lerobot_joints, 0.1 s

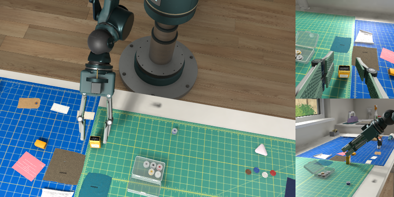R joints -30 43 158 24 43 -33, 793 532 96, 49 60 -63, 79 -62 2, 62. Torso joints 170. Camera 973 943 1082, -36 -37 -86, -80 59 8
{"j1.pos": -29.7, "j2.pos": 42.7, "j3.pos": 158.2, "j4.pos": 24.1, "j5.pos": 43.3, "j6.pos": -33.3, "grip.pos": 38, "t1.pos": 169.9}

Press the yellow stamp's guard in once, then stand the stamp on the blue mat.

{"j1.pos": -29.6, "j2.pos": 45.1, "j3.pos": 160.2, "j4.pos": 24.3, "j5.pos": 43.8, "j6.pos": -32.1, "grip.pos": 38, "t1.pos": 169.9}
